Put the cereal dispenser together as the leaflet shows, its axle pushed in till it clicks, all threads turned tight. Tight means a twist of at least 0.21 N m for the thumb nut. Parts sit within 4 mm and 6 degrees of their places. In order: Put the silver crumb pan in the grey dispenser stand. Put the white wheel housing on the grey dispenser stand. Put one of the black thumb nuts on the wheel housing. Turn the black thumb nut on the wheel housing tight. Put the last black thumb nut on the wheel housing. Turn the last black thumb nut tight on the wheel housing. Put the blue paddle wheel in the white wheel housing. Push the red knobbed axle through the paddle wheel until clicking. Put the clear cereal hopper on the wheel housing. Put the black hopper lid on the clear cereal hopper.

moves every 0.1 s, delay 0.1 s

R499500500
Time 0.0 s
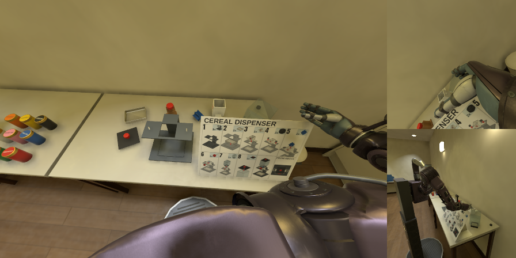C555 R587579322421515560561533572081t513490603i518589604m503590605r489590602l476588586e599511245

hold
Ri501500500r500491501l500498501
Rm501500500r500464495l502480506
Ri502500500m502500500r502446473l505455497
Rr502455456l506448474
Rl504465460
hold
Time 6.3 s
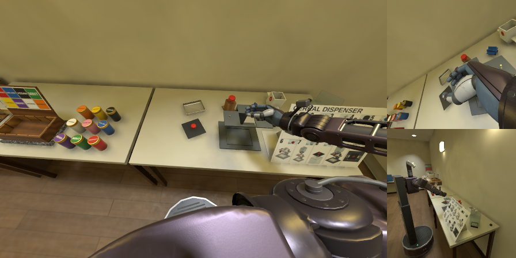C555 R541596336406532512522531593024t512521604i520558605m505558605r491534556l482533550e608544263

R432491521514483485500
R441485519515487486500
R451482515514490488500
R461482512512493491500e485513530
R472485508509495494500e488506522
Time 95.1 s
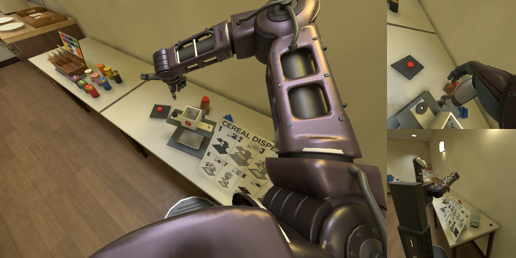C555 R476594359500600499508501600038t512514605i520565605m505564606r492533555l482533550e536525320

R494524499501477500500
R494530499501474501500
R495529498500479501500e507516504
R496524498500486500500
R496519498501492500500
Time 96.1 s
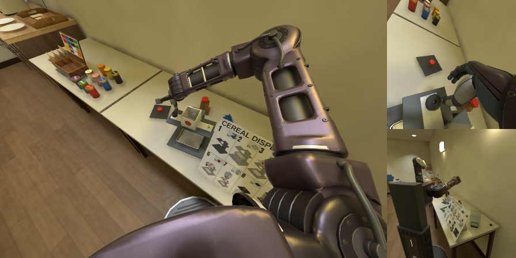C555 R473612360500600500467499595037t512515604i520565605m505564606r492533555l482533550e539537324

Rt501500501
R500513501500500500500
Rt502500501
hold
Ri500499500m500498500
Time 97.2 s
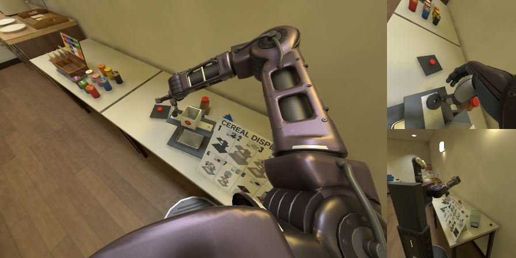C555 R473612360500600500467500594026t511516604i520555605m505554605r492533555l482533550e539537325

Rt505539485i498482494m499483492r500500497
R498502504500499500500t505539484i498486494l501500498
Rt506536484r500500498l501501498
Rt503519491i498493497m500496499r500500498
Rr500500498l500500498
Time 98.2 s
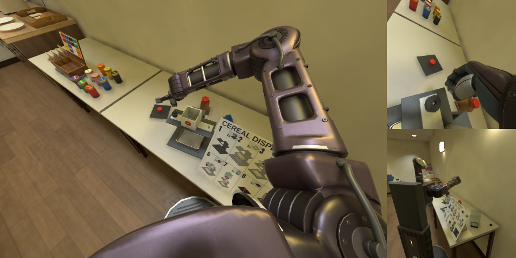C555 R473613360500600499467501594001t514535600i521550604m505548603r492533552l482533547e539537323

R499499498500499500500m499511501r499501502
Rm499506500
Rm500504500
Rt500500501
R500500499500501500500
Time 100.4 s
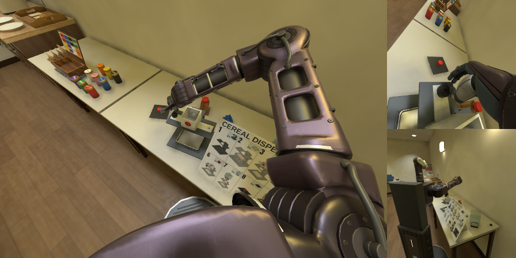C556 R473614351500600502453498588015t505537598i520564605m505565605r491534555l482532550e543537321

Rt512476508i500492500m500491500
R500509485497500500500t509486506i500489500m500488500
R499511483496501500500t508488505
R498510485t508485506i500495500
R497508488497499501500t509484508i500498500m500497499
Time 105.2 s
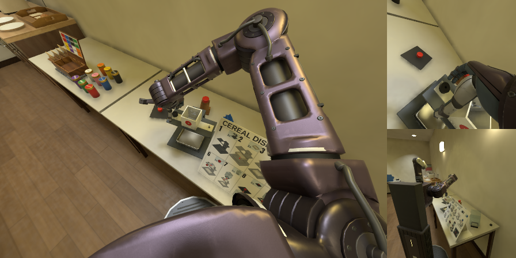C555 R474606347499600499517501599056t513496604i520565605m505565605r492534555l482533550e530528321

R499475499t499517500e499476492
R499484499t500509500e497481493
R499492499
Rt500502500
hold
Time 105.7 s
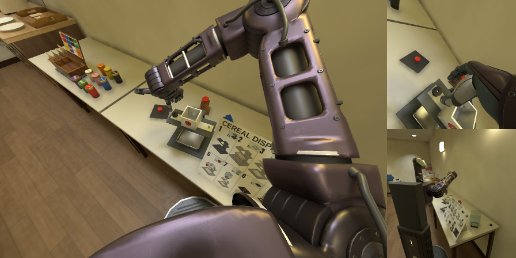C555 R473599348499600499516502599039t513514605i520565605m505565605r492534555l482533550e529521318

hold
R500503499501492500500t500501500i500499500m500499500
R500506500501482499500
R500511501501471499500e525514505
R500514502501464500500e531520506
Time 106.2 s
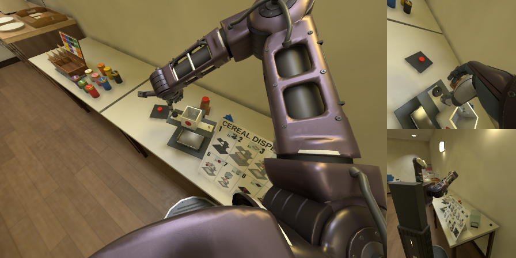C555 R474601348500600499494501600037t513515605i520564605m505564605r492534555l482533550e535523320

R500518502501465500500e530523506
R500520501501471500500e524525505
R499521500500481500500e517523504
R499519500500489500500
R499517500500495500500
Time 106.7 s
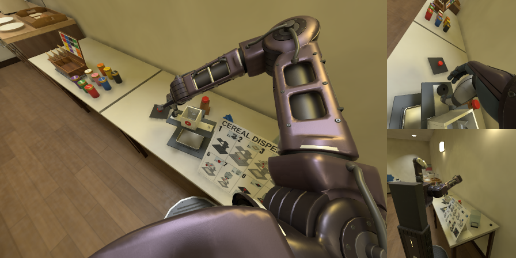C555 R474611349500600500452500587037t513515605i520564605m505564605r492534555l482533550e544534322

R499516499
R499510499
hold
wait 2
Rt500511500i500489500m500489500
Rt500509498i499495499m500496499
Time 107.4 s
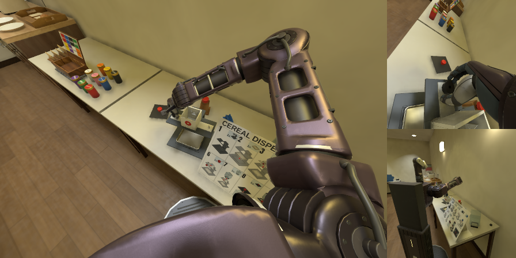C555 R474615349500600500450500587036t513515605i520564605m505564605r492534555l482533550e544538323

R499499498t500504500i500496500m500496500
R499499498501498501500t500502500i500497500m500497500
Rt501516496i499491498m500492498r500500499l500500499
R499500499500500500500t503530488i498484495m499486494r500500497l501500498
Rt505537482i497481493m499483492
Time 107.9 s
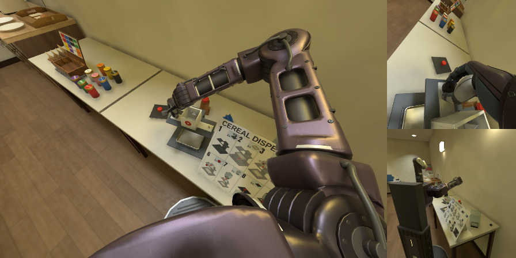C555 R473615349499600501449499586022t512522605i520556605m505556605r492534555l482533549e545538322

Rl501501498
R500499500500504500500i497481493r500500498l501500498
R500499500500510500500i498481493m500483492r500500498
R500499500500514500500t506533484i498481493m500484493r500500498l500500498
R499500500500516500500t506532486i498483494m500485494r500500498l500500498
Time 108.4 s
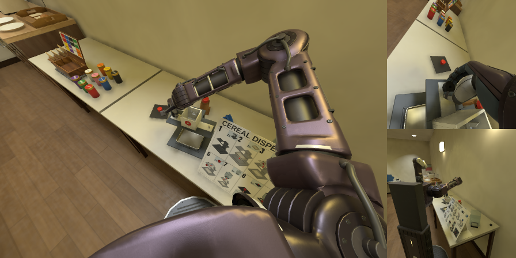C555 R474615349499600500457499590020t510523604i520555605m505555605r492534551l483533546e543539323

R500500500500517499500t507529487i497485494m500486494r500500498e487499501
R500499500500517499500t509527490i498487496m500487495r500500498l500501498
R500499500500517499500t510524491i498488496m499487495
R501499499500517500500t511523492i498490497m499488495r499501498
R500500499501514500500t512522492i498491497m499489495l500501499
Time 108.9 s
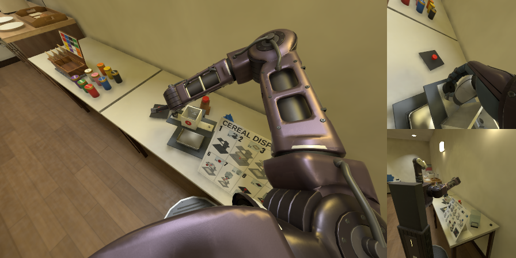C555 R474615349500600500485500599019t507523604i521553605m506555605r492534548l482534544e537539323

R499500499500510500500t513520493m499491496
R499499499500508500500r500501499
R500499499500506500500t512523493i497490497m499489496l500501500
R500500499500506499500t511526490i497488496m499487495r500501500
R500500499500506499500t511527489r500501500
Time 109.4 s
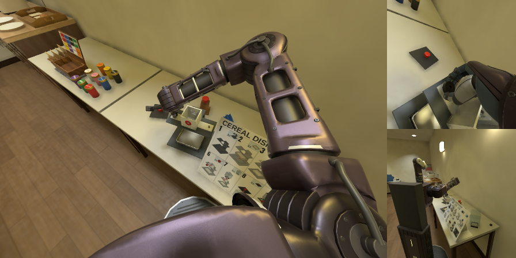C555 R474615349500600501500499600020t510523604i521554605m505556605r492535547l482535543e534540324

R500500499500506500500
R501500499500506500500t512526490e495497500
R501499500500506500500
R501500500500506500500e492494499
R501500499500507500500
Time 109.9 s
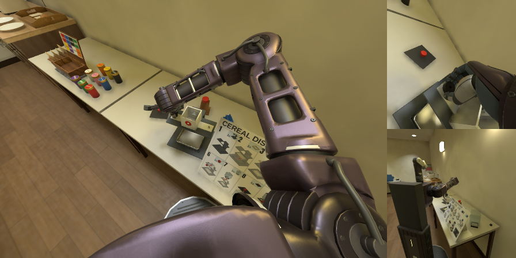C555 R474615349500600500509500600019t509523604i521553605m504556605r492536547l482535543e532539324

R501499499500507499500t513525491m500488495e491495499
R501499500500505499500
R501500499500503500500t514524491i496489496
R501500499
R500499499500500500500t515524491
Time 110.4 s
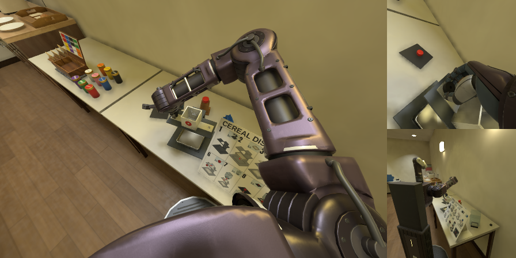C555 R474615349500600500516500599019t509523604i521553605m505556605r492536547l482535543e530538323

hold
hold
hold
hold
R501499498500500500500t500518493m500487494
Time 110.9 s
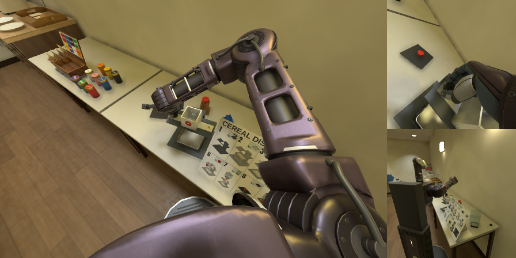C556 R473615349500600500515500599012t524529603i519552604m504555605r492536547l482535543e530538323

Rt490511496i499492497m501490496
hold
hold
Rt492506498i499495498m500491496
R503499496500501499500t491496501i500501500m500497498r500499502l501499502e497495499
Rt489484504i500510501m500506500r500498505l500499503e497495499
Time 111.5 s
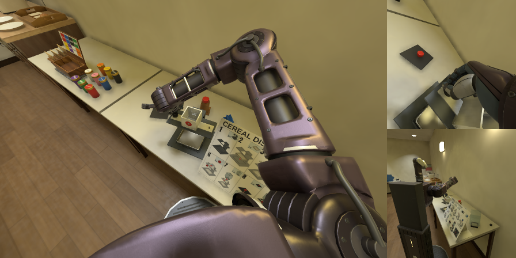C556 R473615349500600501515499599003t525537600i519550604m505554605r492536547l482535543e529538322

R503499496500499500500t489478504i501513501m500509500l501497505
R504500497500493500500t487475505i500513501m500509501l500498505
R504500498500486500500t488479502i500507501r500500502
R500500500500478500500t494491500i500502500m500502500r500500502
R498500500499472500500t499500500l500500501
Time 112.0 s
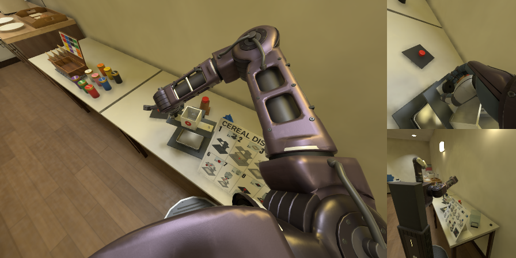C555 R473615349500600501503499600041t512511605i520565606m505565605r492534553l482533549e532537323

R499499499500470500500t501504500r500500502
R500499499500471500500r500500502
R500499499500476500500e519504499
R499499499500483500500e515509500
R499499499500491500500
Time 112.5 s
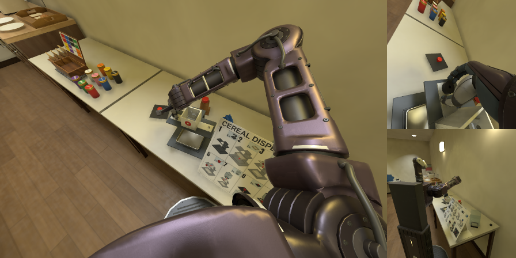C555 R473615349500600500457500590038t512514605i520564605m505564605r492534555l482533550e543538323

hold
R499500499
hold
hold
Rt500512500i500489500m500489500
R499500498500501500500
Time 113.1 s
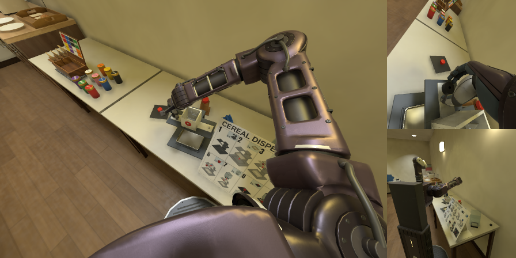C555 R473616349500600500453500588034t513516605i520562605m505563605r492534555l482533550e544539323

Rt500504500i500496500m500497500
R498500499500499500500t501509498i499498499m500499499r500500499
Rt503523492i498491497m500493496r500500497l501501498
R499500499500500500500t505535484i498484494m499485493
R499499500500501500500t505535483
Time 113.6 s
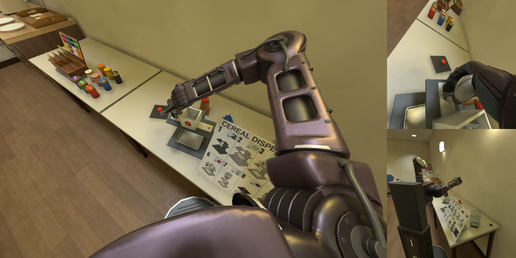C555 R473616349500600500452500588021t512523604i520556605m505556604r492534553l482533548e543539323

Rt505535483i498481493m499484493r500500498l500500498
R499499501500504500500r500500498
R499499501501511500500t506534483r500500498l500500498
R499499501501516500500i497483494r500500498l500500498
R499499501500519500500t508534484i497484494m501485494r500500498
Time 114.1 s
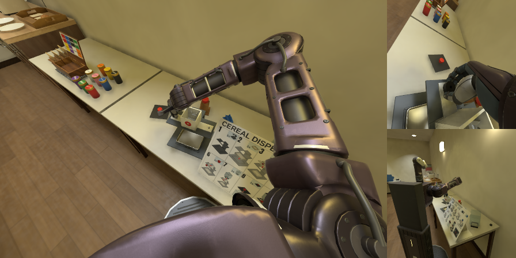C555 R473616349500600500464500593019t508523604i521554604m504556604r492534551l482533546e542540323

R500499501500519500500t509532485i497486495r500500498l500501498
R500499501501520500500t511531486i497487495m500486494r500501498
R500499500501520500500t512529488i497488496m499486495e485501501
R500499500500519500500t513527489i497489496m499487495l500501499
R500499500500519500500t514526490m500488495r499501499e484498500
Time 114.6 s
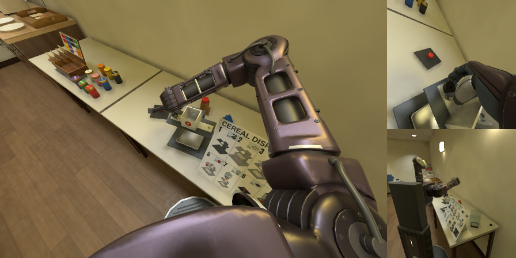C555 R473616349500600500496500600019t507523604i521553605m505556605r492535548l482535544e535541324

R500499500500520499500t512525490i497490496e481494499
R501499500500516499500t513525491i497491497e481491498
Rr500501499
Rt514526490i497490497m499486495
hold
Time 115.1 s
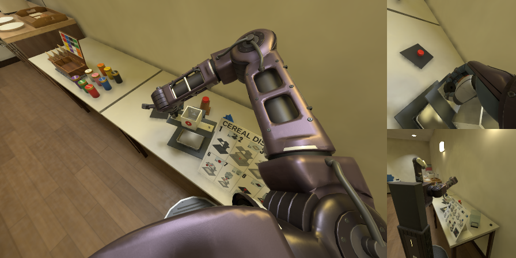C555 R473615349500600500515500599019t507523604i520553605m505557605r491536547l482535543e529538323

Rt515527489m499486494
R500499499500500500500
hold
Rt516527489
hold
R500499499500500500500
Rt517527489i498489496
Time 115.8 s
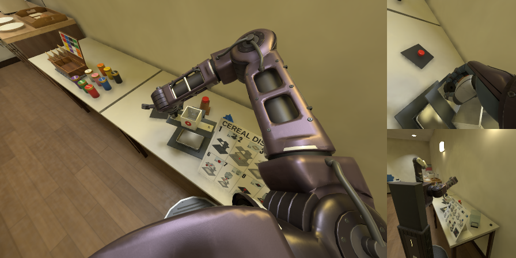C555 R473615349500600500514500599020t509523604i520553605m505557605r491536547l482535543e529538323

Rt509525490m499485494
Rt494518492i499492496m500488495
R501499495t491507498i499491497m500487496
hold
Rt494504499
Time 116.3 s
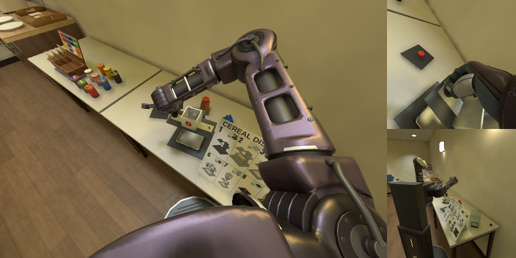C556 R473615349500600500514500599000t525545597i519549603m505554604r491536547l482535543e529538322

R502499495500502500500t493499501i499495498m500491496r500500501l500499501
R503499496500503500500t492484506i500505501m500501499r500498503l501498502e496496499
Rt491472507i501514501m500509500r500498507l501497505e497495499
R503500495t490469507i501516501m500511500r500498507l501499505
R504501496500494499500t486466506m500510501l500500504
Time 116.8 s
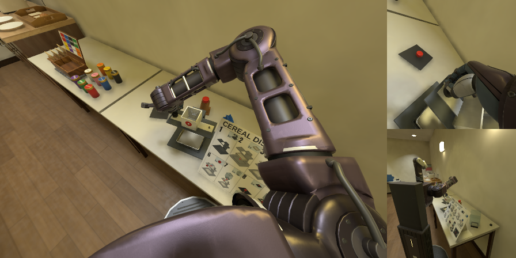C556 R473615350499600500517500599005t525540599i520556605m505558605r492534551l482533546e529537322

R504502495499487499500t483463505i500505501m500504501r500500502
R504502493499478499500t481460503i500501500m500501500r500500501l500500502
R504503492499470500500t479457502r500500501
R506503494500466500500t478462498
R502500500500466500500t497500500
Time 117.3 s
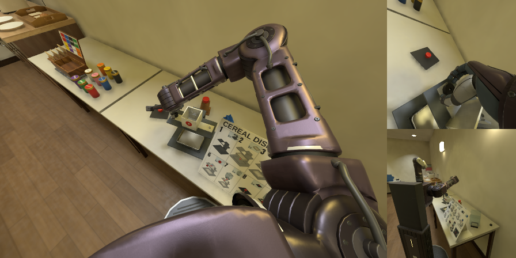C555 R474615349500600500484500599052t508500603i520564605m505564605r492534555l482533550e538536323

R500500501500472500500t506515502e524509499
R499500500500479500500t509520503
R499499499500488500500
R499499499501495500500
R499499499
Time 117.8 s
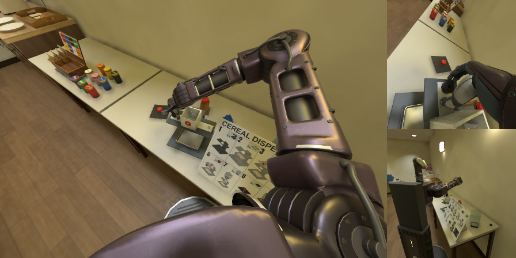C555 R474615349500600500448500585039t512513605i520564605m505564605r492534556l482533550e545538322

hold
Rt500501500
Rt500508500i500491500m500491500
R499500498499500500500t500511500i500489500m500489500
R498500498t500507500i500493500m500494500
R498499498500498500500t501512497i499495499m500495498r500500499l500500499
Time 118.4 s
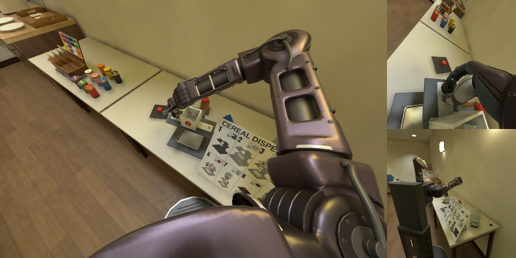C555 R474615349500600500448500585024t512520605i520557605m505556605r492534556l482533550e545538322

Rt503525491i498490497m499491496r500500497l500500498
R499499499500500500500t505536483i497484494m499485493l501500498
Rl501500498
Rt505535483i498481493m500484493r500500498l501501498
R499499500500502500500r500500498
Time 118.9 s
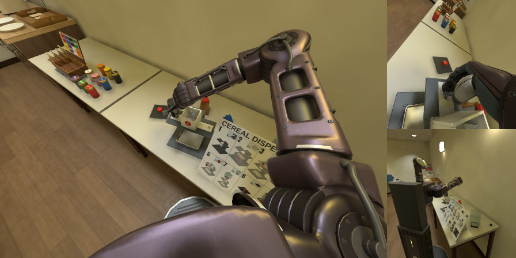C555 R474615349500600499447500585020t511523604i519556605m504555604r492534553l482533548e545538323

R499499500500508500500r500500498l500500498
R498499500500514500500t506533484i497483494r500500498l500500498
R499499500501517500500t506531486i496485495m499486494r500500498
R499499499501518500500t507529487i497486495r500500498l500500498
R499499499500518500500t508528489i497487496m499487495r500501498
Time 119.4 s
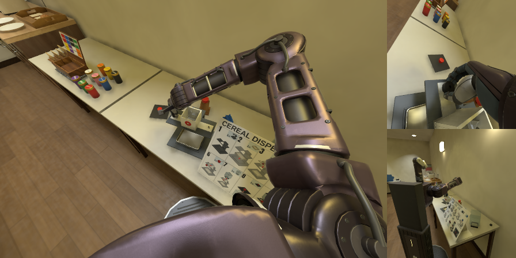C555 R474615349499600500464500593019t509523604i520555605m505555605r492534550l482534545e542540323

R499499500500518500500t510526490i498488496m499487495l500501498
R499499500500517500500t511525490m500488495e486500501
R499499500500518500500t512524491i498489496m500489495r500501499
R499499499500517499500t513523492i498490497m500490496l500501499e484497500
R499499499500517499500t514522492e483495500
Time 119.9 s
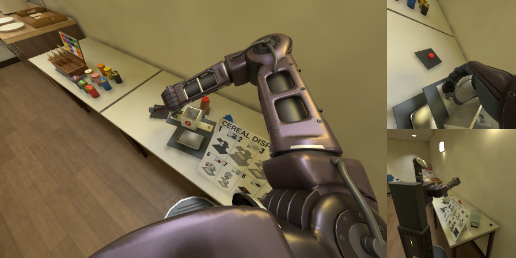C555 R474615349499600500494500600018t505524603i521554605m505555605r492535548l482535543e536540324

R499499499500518500500t516522492r499501499e480491499
R499499499500516500500e481490498
Rt518522493i496490497
hold
Rt515524491i497489496m499488495
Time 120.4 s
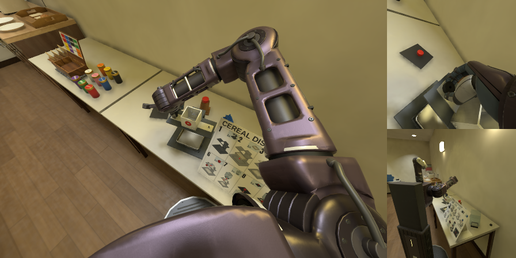C555 R474615349499600500516500599020t508523604i521554605m505556605r491536547l482535542e530537323

hold
Rt512522493i498490497m500491497
R498500499500502500500t504509498i498496499m501497499
Rt498499500i499500500m501502501
Rt499497500i500502500m500504500
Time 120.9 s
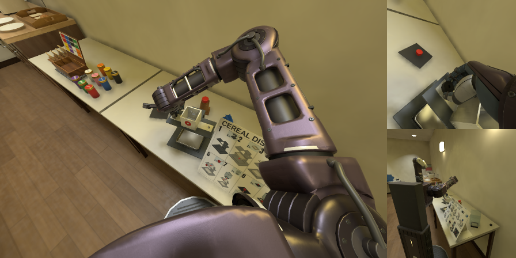C555 R474615349499600500517501599020t510522604i520556605m505554605r491536547l482535542e529537323

R498500499500499500500t500495500i500504500m500506500
R498500499501493500500t502491500i500509500m500511500r500499503l500499503
R499499499501486500500t503493500i500507500m500508500l500499502
R500499499500477500500t503496500m500504500r500499506l501498505e516494499
R501499499500468500500t502500500l500499502
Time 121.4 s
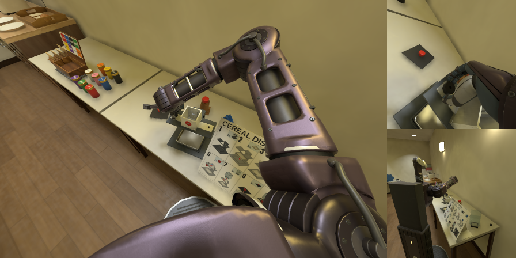C555 R474615349499600500504500600039t511513604i520564605m505565605r491535549l481534544e533536323

R500500499500462500500l501498503e533503499
R500500499500460500500r500500502l501499502
R500500499500460500500l501499502e531510498
R500499499501462500500r500500502
R499499499501469500500l500500501e515503498
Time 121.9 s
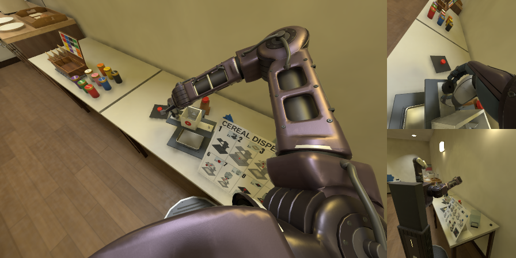C555 R474615349500600500441500581038t512514604i520564605m505565605r491534554l482532548e547538322

R499499500501477500500e510500498
R499500499500487500500r500499501
Rl500501501
R499499499
hold
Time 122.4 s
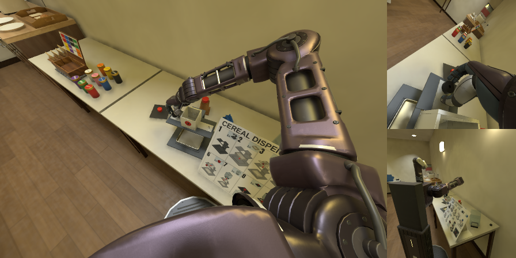C555 R474615349500600500421500561038t512514604i520564605m505565605r491534556l482533550e549538322

hold
Rt500510500i500490500m500491500
Rt500512500i500488500m500489500
R499499498500499500500t500511500m500489500e503503500
R499499498500498500500t501506498i499498499m500499499r500500499e504505500
Rt503519493i498493497m500495497r500500498l500500498e503505500
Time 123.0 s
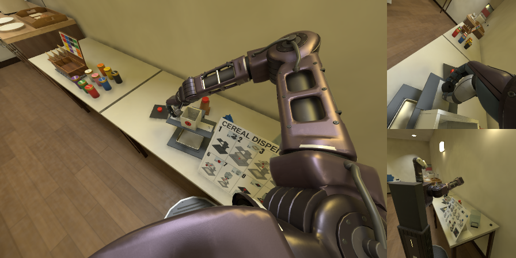C555 R474615349500600500420500560023t512521605i521556606m505556605r491533556l482533550e550539322

R499499499500500500500t504532486i497486494m500489494r500500497l501500498
R499499499500501500500t505534484i498483494m500486494e504506500
Rt505534484i498480493m500485494r500500498l501501498
R498498499500503500500t505534484r500500498l501500498
R498499498500509500500r500500498
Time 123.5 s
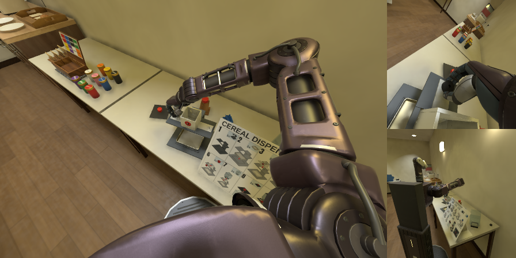C555 R474616349500600500421500561019t512523604i522555605m506554604r491533552l482534547e551542322

R498499498500515500500t506535483r500500498l500500498
R499499498500519500500t506533484i495483493r500500498l500500498
R499498498501519500500t508532485i495484494m498487494r500500498
R499498499501519500500t509529488i496485495m498488495r500501498l500500498
R499499500500519500500t511528489i497485495r500501498
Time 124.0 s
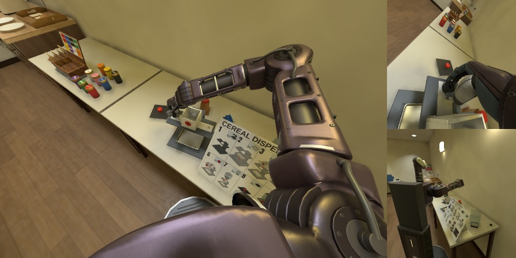C555 R474616349500600500443500582018t506524603i521554605m505555604r492533550l482533545e550545322

R500499500500520500500t513529488l500501499e490499502
R500498500500520500500t515528489r500501499l500501499
R500499500500520499500t516527489i497487495m500488495r500501499
R501499500500520499500t517527490m500488495l500501499e484497502
R501499500500520499500t517526490i497489496m500488495r500501499
